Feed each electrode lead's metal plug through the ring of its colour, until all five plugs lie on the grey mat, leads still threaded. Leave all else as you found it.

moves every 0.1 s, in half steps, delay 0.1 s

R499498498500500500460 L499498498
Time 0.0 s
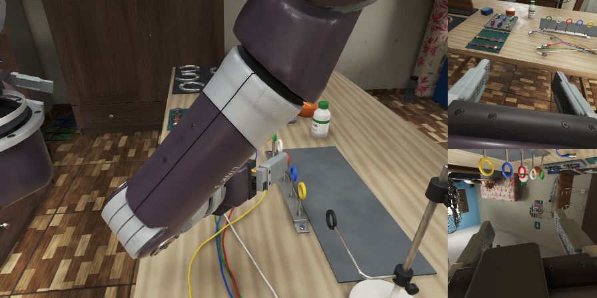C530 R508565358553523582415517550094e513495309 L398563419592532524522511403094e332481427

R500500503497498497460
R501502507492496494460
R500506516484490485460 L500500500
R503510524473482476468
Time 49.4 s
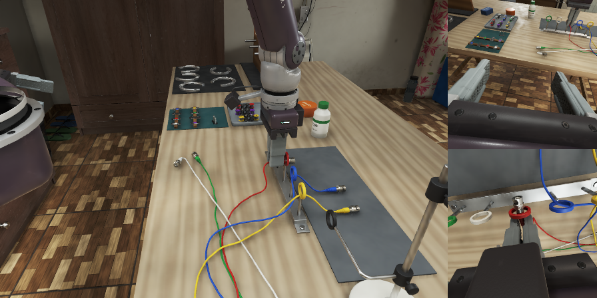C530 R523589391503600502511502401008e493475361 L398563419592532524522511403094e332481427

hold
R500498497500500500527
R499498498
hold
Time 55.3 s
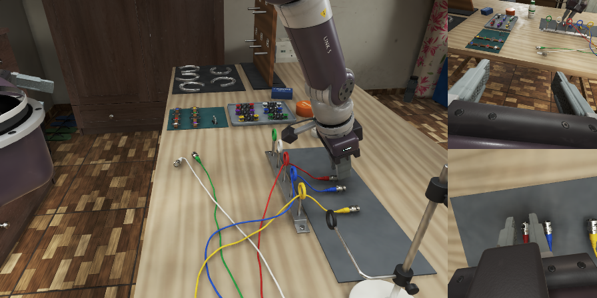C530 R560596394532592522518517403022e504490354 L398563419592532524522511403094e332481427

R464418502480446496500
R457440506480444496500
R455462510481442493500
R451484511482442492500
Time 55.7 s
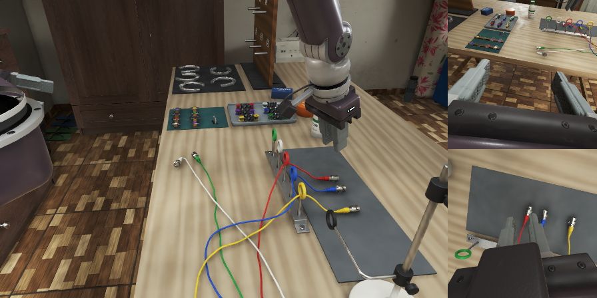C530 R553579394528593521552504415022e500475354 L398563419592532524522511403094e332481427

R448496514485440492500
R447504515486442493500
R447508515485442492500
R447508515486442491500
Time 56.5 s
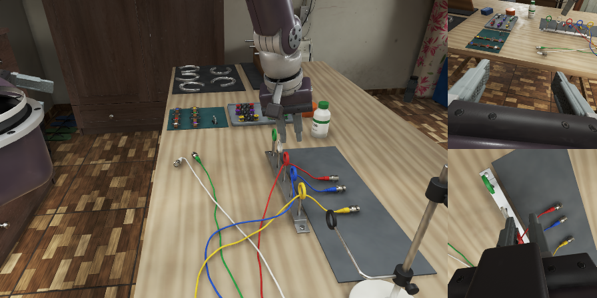C530 R531580401523595522597480486022e490469359 L398563419592532524522511403094e332481427

R448508514489440491500
R449508515489442491500
R449508515489442491500
R448508514489442491500
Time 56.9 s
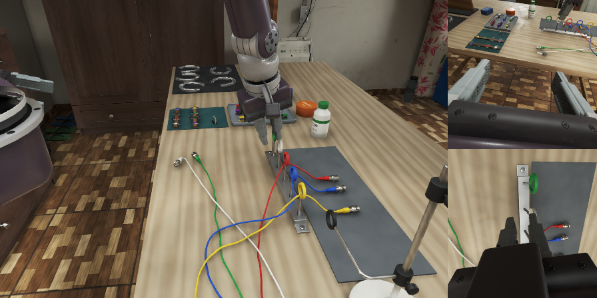C530 R520582404520595524592473529022e486469362 L398563419592532524522511403094e332481427

R448508514491440489500
R451506514491442489500
R449508515491442489500
R449508515491442489500
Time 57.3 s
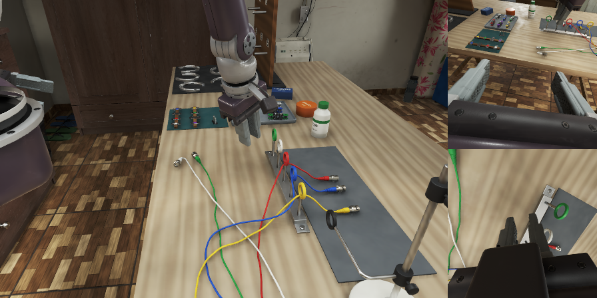C530 R509584407517595524568471567022e481469366 L398563419592532524522511403094e332481427

R450508512492442491500
R450508512494440490500
R448508514494440490500
R448508514494440490500
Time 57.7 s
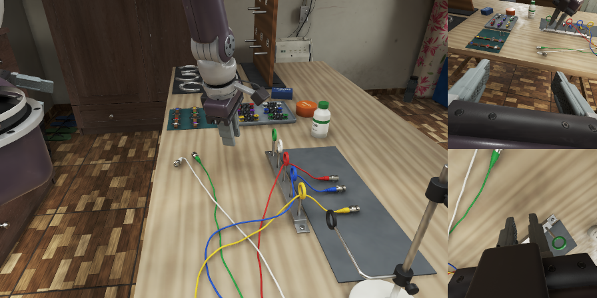C530 R499586411515596525531472591022e476469369 L398563419592532524522511403094e332481427

R449506515494442490500
R449506515494442490500
R448508514494442490500
R450508512494442490500e471508512 Le498500501
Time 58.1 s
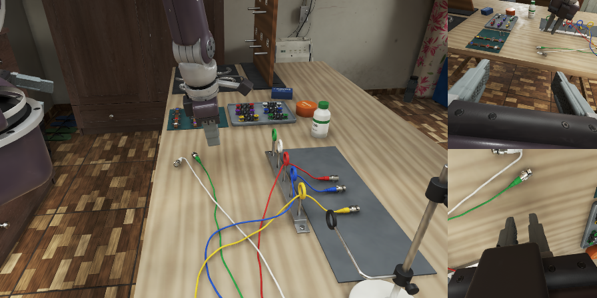C530 R489588414512596525487476596022e470470373 L398563419592532524522511403094e332481427

R450508512494440490500
R450508512494442490500
R451510511493442492500
R454516508488442495500
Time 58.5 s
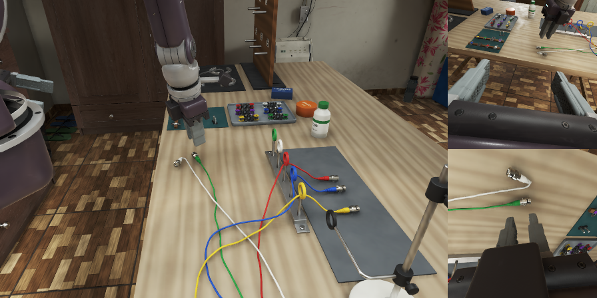C530 R478590417509596525446484582022e464471376 L398563419592532524522511403094e332481427

R460520509482444497500
R468522506476452503500
R479522503473462505500
R490518501476476505500
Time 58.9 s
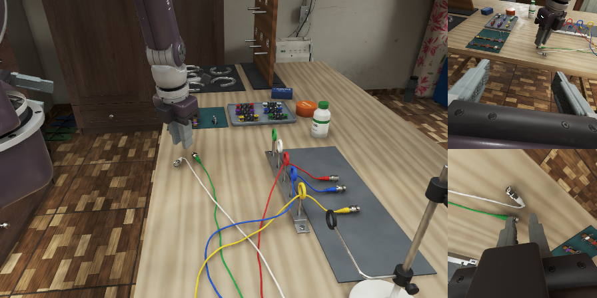C530 R470594420504599514417495556022e461475382 L398563419592532524522511403094e332481427

R497512500483488505500
R500504497491494502500
hold
R500498497
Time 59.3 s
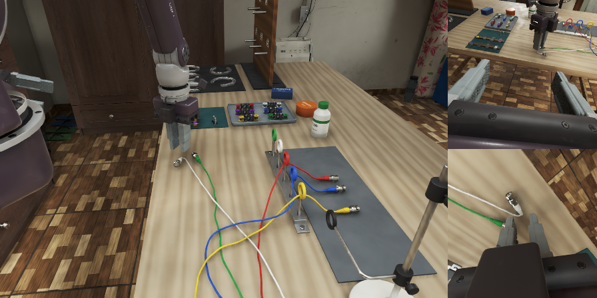C530 R468597420500600501411500546022e460481385 L398563419592532524522511403094e332481427

hold
R502500499500500500496
R502502499500496497500
R500504497499490496500
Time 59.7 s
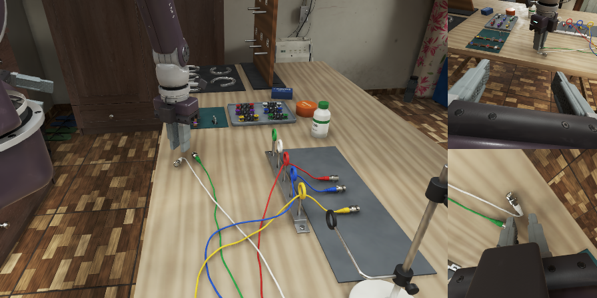C530 R468597420500600500411500545017e460481385 L398563419592532524522511403094e332481427

R499510496499480493500
R500516497498470491500
R500520497496468490500
R500522497496474490500
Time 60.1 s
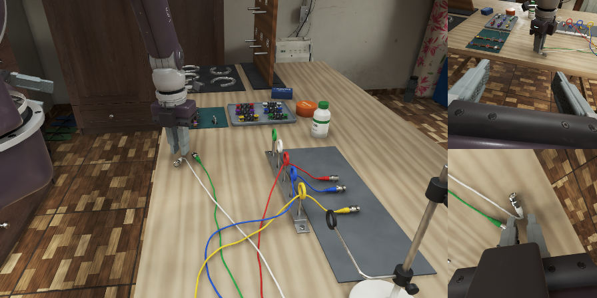C530 R468600420506600499405506530018e458483386 L398563419592532524522511403094e332481427

R499522496498484494500
R500520497
hold
hold
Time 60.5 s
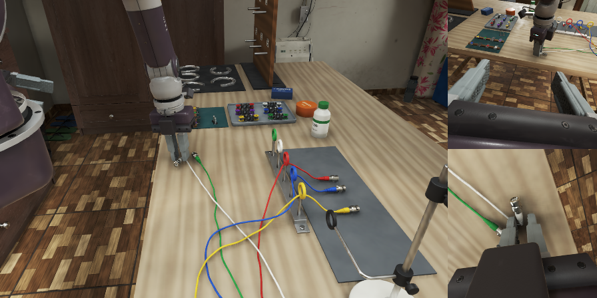C530 R468604420509600499402509520017e457487387 L398563419592532524522511403094e332481427

R500504497
hold
hold
R500504497500500500483
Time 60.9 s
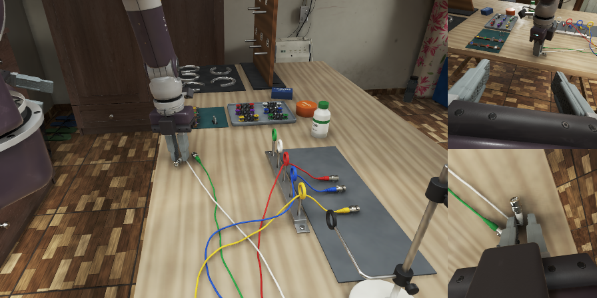C530 R468604420509600499402509520017e457487387 L398563419592532524522511403094e332481427

hold
hold
hold
hold
hold
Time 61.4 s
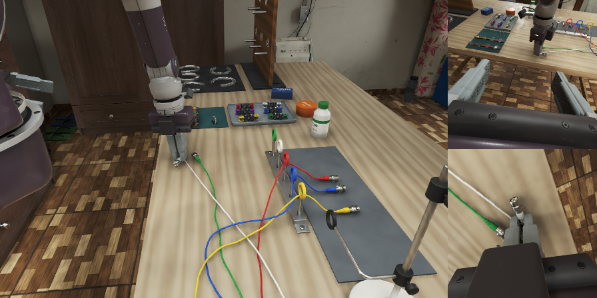C530 R468604420509600499402510520008e457487387 L398563419592532524522511403094e332481427

R500498497501508502500
R500490497504516505500
R500476497507530508500
R500462497509542511500
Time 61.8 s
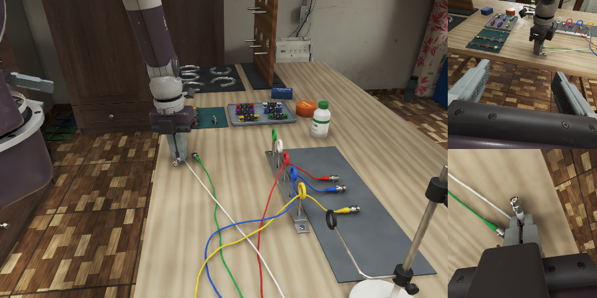C530 R468604420508600499403508525008e457486387 L398563419592532524522511403094e332481427

R502456499512552511500
R503460497515556508500
R505466496518558505500
R505472496521558503500
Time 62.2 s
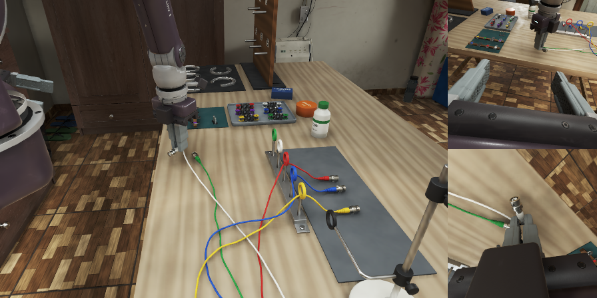C530 R468596420502600507418498557008e460478384 L398563419592532524522511403094e332481427

R505474496521558503500
R506474495522556504500
R508476493521556506500
R510478494518556508500
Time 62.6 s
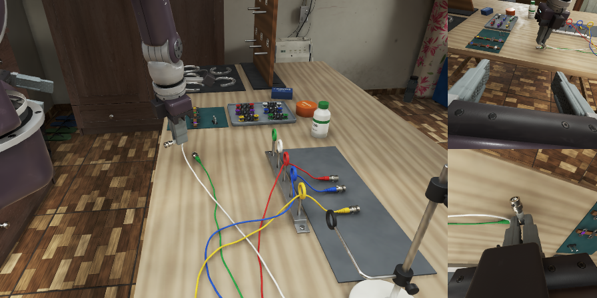C530 R469590419505598521449485585008e460471380 L398563419592532524522511403094e332481427

R515484492515556511500
R516488491512558514500
R519492488506560516500
R524496487503558516500
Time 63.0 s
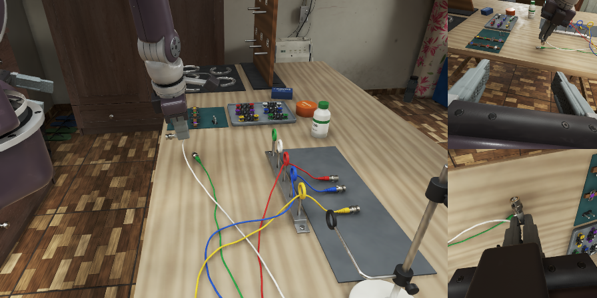C530 R472587418509595529490472595008e461468377 L398563419592532524522511403094e332481427

R525498486502558517500
R525500486502560517500
R525500486500560516500
R525500486500560516500
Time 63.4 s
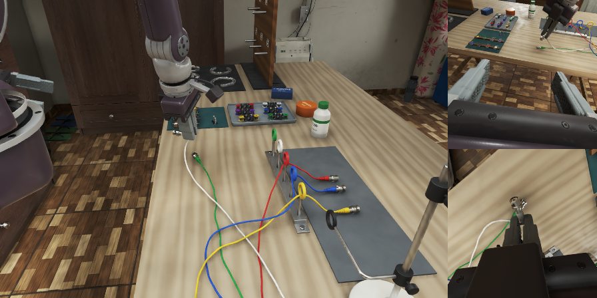C530 R477587416509596527535472589008e463468375 L398563419592532524522511403094e332481427

R524498485500558516500
R525498486501560513500
R524498487501560513500
R524500485499560511500
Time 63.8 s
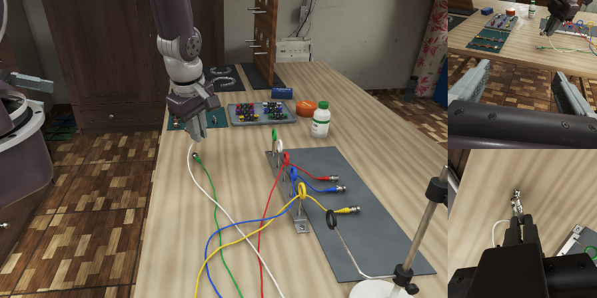C530 R482586414509597523573478565008e468467376 L398563419592532524522511403094e332481427

R524500485499558511500
R524500487499560511500
R524498487499560511500
R524498487499562511500
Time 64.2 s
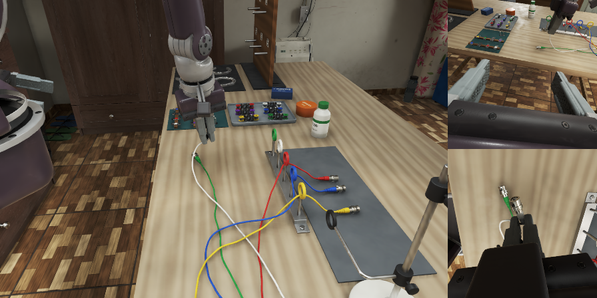C530 R487587412508598520595486528008e472467376 L398563419592532524522511403094e332481427

R525498486501562510500
R525500486501560510500
R524498487501560510500
R524498487499560511500
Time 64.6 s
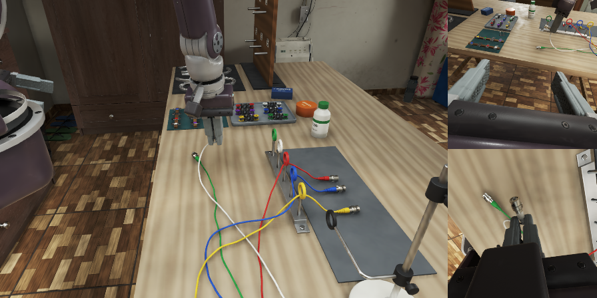C530 R492587409508598516598494483008e475467374 L398563419592532524522511403094e332481427

R524498487499562508500
R524500487499562508500
R524500487499560508500
R524498487499560508500
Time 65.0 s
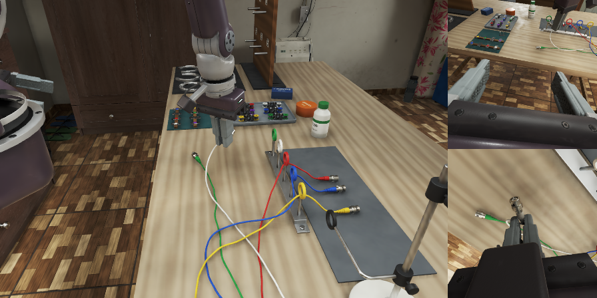C530 R497587407507599512581501442008e478468373 L398563419592532524522511403094e332481427

R525496486501562507500
R525498486501562507500
R524498487498560507500
R528500489495558507500
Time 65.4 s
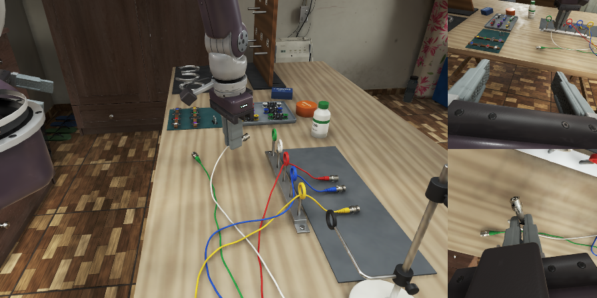C530 R502587405506599509547505412008e481469371 L398563419592532524522511403094e332481427

R537504491486550512500
R547508493479538516500
R543508497481520514500
R530506498485508510500
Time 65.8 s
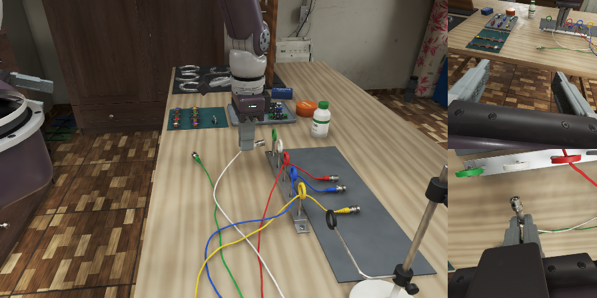C530 R509588403499600499513499401008e486475371 L398563419592532524522511403094e332481427

R514502498492502507500
R503500497
hold
hold
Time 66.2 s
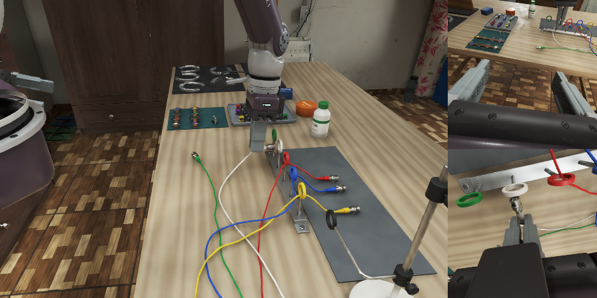C530 R514589403493599492509492401008e489481371 L398563419592532524522511403094e332481427

R503498500499506498500
R507498499499512498500
R514496501499514498500
R521496500500514500500
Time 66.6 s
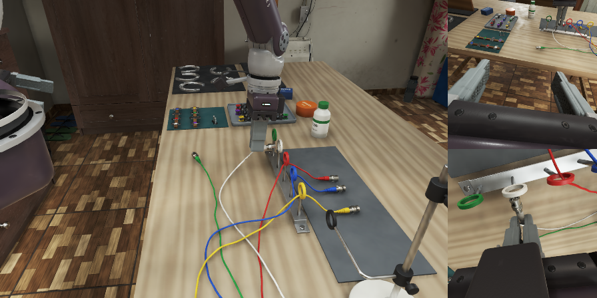C530 R514589404493599491505491400008e489481371 L398563419592532524522511403094e332481427

R530498501502510499500
R531500499
R524502500
R513504499
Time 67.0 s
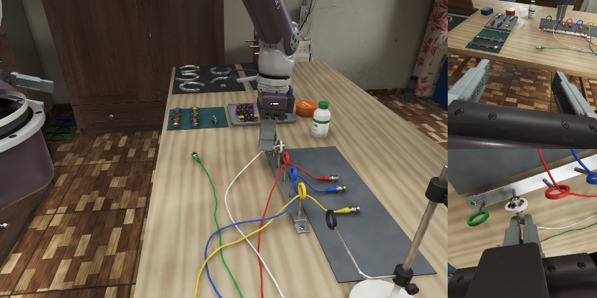C530 R520588404493599492498492400008e492484370 L398563419592532524522511403094e332481427

R504504499
hold
hold
R499498498500500500527
hold
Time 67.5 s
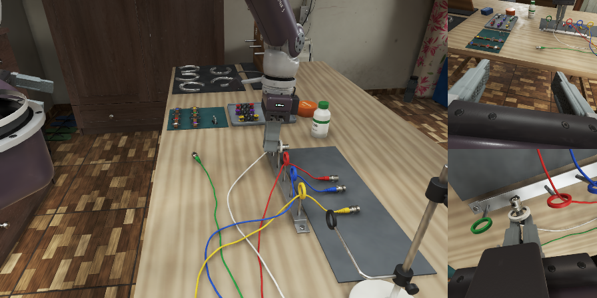C530 R521589404493599492498492400008e493486370 L398563419592532524522511403094e332481427

hold
hold
hold
hold
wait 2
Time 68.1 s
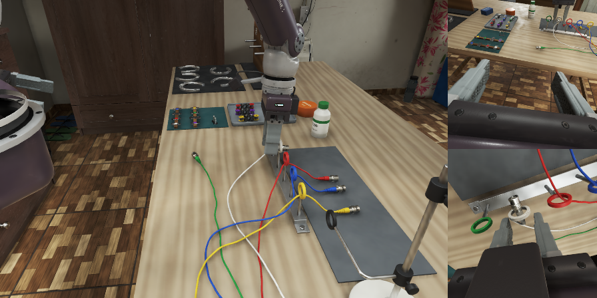C530 R521589404493599492498492400035e493486370 L398563419592532524522511403094e332481427

hold
R506500498506498498500
R514500498512498492500
R526498499521496482500
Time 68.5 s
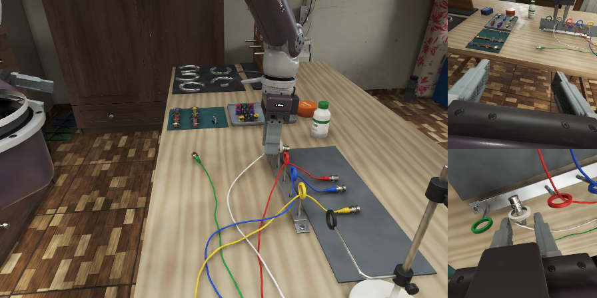C530 R522589405494600493499493400035e493485370 L398563419592532524522511403094e332481427

R534498499529492472500
R540498500533490468500
R538498498530492468500
R530498498523494475500
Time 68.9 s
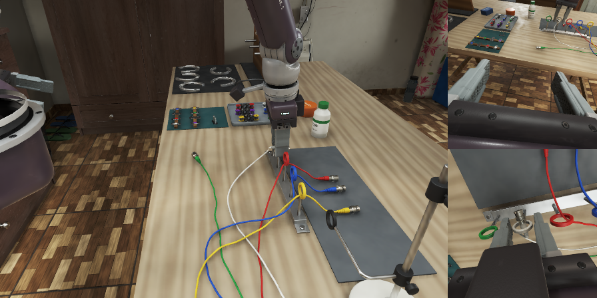C530 R529590405511599512504512401035e494478366 L398563419592532524522511403094e332481427

R520496498515496484500
R510498499508498491500
hold
hold
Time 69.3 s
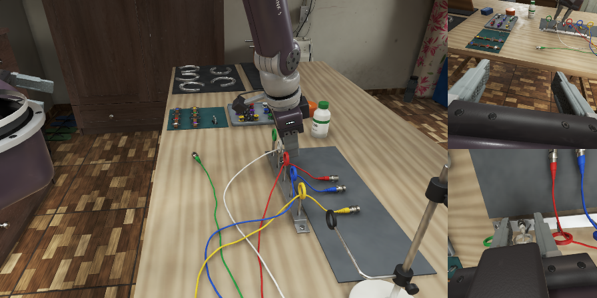C530 R533589405524594524509523403035e495476364 L398563419592532524522511403094e332481427

hold
R499502498495500504500
R499508498491500508500
R498518501485498516500
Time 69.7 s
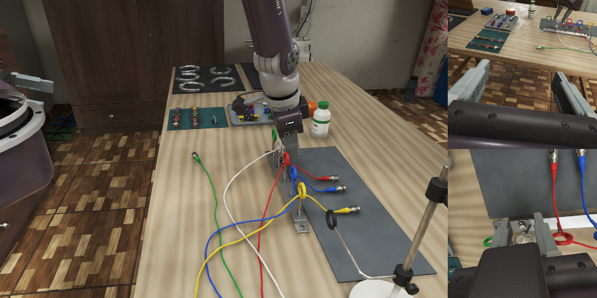C530 R533590405523595523509522403035e495477365 L398563419592532524522511403094e332481427

R497526503477498523500
R494530502474498525500
R491528502476498524500
R493522501482496519500
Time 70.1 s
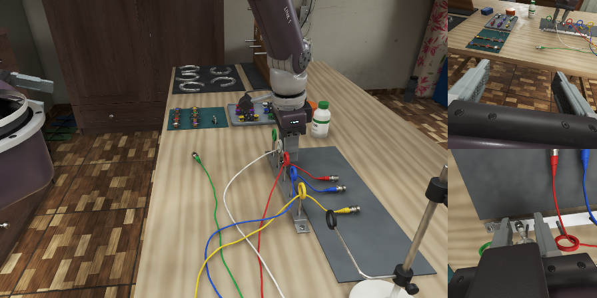C530 R533595406509599509508508401035e496487367 L398563419592532524522511403094e332481427

R494514500489498512500
R497504497494500505500
R497500497
hold
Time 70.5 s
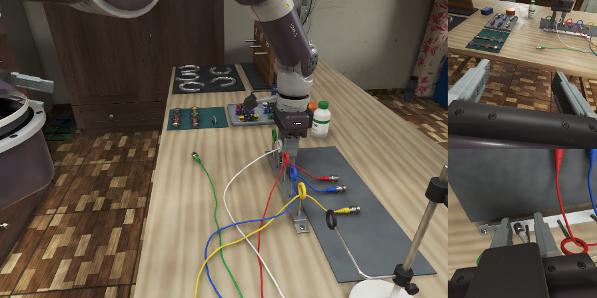C530 R532598406499600499509499400035e497496368 L398563419592532524522511403094e332481427

hold
R500498497502500499465
hold
hold
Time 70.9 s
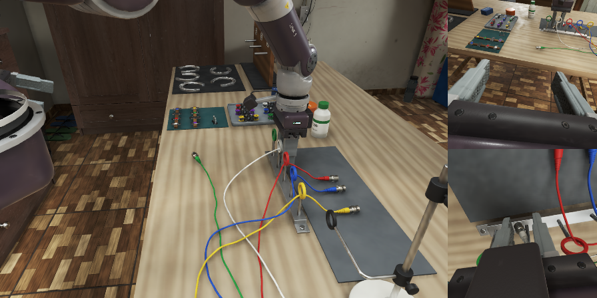C530 R531598406499600499509499400015e496496368 L398563419592532524522511403094e332481427

hold
hold
hold
R504496499505500496508
R511494501511502491500
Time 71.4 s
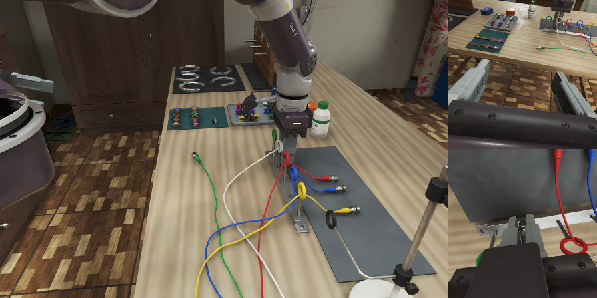C530 R531598406499600499509499400014e496496368 L398563419592532524522511403094e332481427

R531492502518504484500
R552492502524506476500
R566496503524504473500
R575498503522500473500
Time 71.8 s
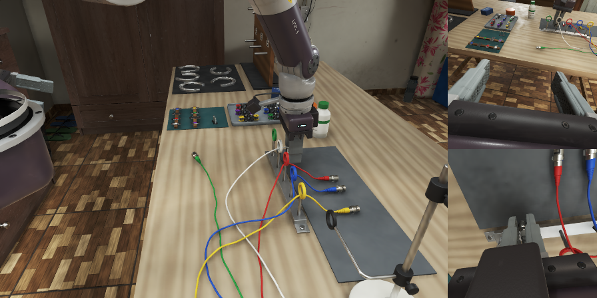C530 R538597407510599510507510401014e498491366 L398563419592532524522511403094e332481427

R579504505516494476500
R579508502510488478500
R575510503504486480500
R562510501502486485500
